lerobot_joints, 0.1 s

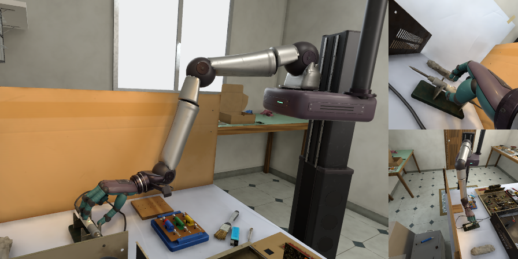R joints 0 101 16 61 -32 -54 -5, 703 201 71, 57 31 -76, 68 35 65, 37, tips 15 21 124, 24 72 126, 7 72 126, -10 41 66, -21 39 60. Torso joints 869. Base. Camera 552 877 465, -15 -97 -20, -99 14 7
{"j1.pos": 0.4, "j2.pos": 101.4, "j3.pos": 16.4, "j4.pos": 60.7, "j5.pos": -32.0, "j6.pos": -54.4, "j7.pos": -4.5, "grip.pos": 38, "thumb_x.pos": 15.2, "thumb_y.pos": 20.7, "thumb_z.pos": 124.2, "index_x.pos": 23.8, "index_y.pos": 72.3, "index_z.pos": 125.7, "middle_x.pos": 6.8, "middle_y.pos": 72.4, "middle_z.pos": 125.7, "ring_x.pos": -9.6, "ring_y.pos": 40.6, "ring_z.pos": 65.6, "little_x.pos": -21.1, "little_y.pos": 39.0, "little_z.pos": 59.5, "t1.pos": 868.9, "forward.pos": 0.0, "left.pos": 0.0, "turn_left.pos": 0.0}

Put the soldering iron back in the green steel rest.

{"j1.pos": 2.9, "j2.pos": 93.2, "j3.pos": 16.4, "j4.pos": 73.3, "j5.pos": -30.8, "j6.pos": -57.5, "j7.pos": -6.8, "grip.pos": 38, "thumb_x.pos": 15.4, "thumb_y.pos": 20.8, "thumb_z.pos": 124.2, "index_x.pos": 23.7, "index_y.pos": 72.2, "index_z.pos": 125.7, "middle_x.pos": 6.8, "middle_y.pos": 72.4, "middle_z.pos": 125.7, "ring_x.pos": -9.7, "ring_y.pos": 40.7, "ring_z.pos": 65.4, "little_x.pos": -20.9, "little_y.pos": 39.0, "little_z.pos": 59.4, "t1.pos": 868.9, "forward.pos": -0.1, "left.pos": -0.3, "turn_left.pos": 0.0}
